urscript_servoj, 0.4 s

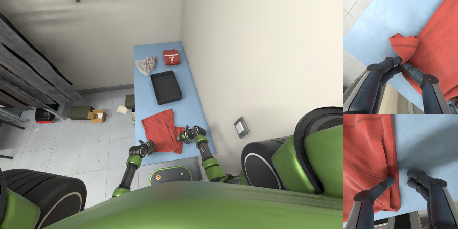R joints -1 -14 86 -137 66 -90, 360 -145 837, 0 0 -100, -26 -97 -1, 27, tips 0 -23 145, 12 22 146, -12 22 147. L joints -17 -24 97 28 -40 136, 318 113 857, 0 0 -100, 71 -70 0, 0, tips 0 8 145, 12 -5 147, -12 -5 147. Torso joints 832. Base. Head -8 62. Camera 94 -9 1819, 46 -7 -88, -14 -99 0
servoj([-0.0220, -0.2432, 1.5028, -2.3939, 1.1505, -1.5654]) # right
rq_move(200) # right
set_thumb([0.000, -0.023, 0.145]) # right
set_index([0.012, 0.022, 0.146]) # right
set_middle([-0.012, 0.022, 0.147]) # right
servoj([-0.2959, -0.4247, 1.6998, 0.4911, -0.6974, 2.3731]) # left
rq_move(255) # left
set_thumb([0.000, 0.008, 0.145]) # left
set_index([0.012, -0.005, 0.147]) # left
set_middle([-0.012, -0.005, 0.147]) # left
set_torso([0.832])
set_base([0.000, 0.000, 0.0000])
set_head([-0.1415, 1.0826])

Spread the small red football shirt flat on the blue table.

servoj([-0.0237, -0.2422, 1.4975, -2.3989, 1.1467, -1.5643]) # right
rq_move(229) # right
set_thumb([0.000, -0.017, 0.145]) # right
set_index([0.012, 0.014, 0.146]) # right
set_middle([-0.012, 0.012, 0.146]) # right
servoj([-0.2965, -0.4245, 1.7012, 0.4898, -0.6989, 2.3747]) # left
set_thumb([0.000, -0.022, 0.126]) # left
set_index([0.012, 0.019, 0.133]) # left
set_middle([-0.012, 0.018, 0.133]) # left
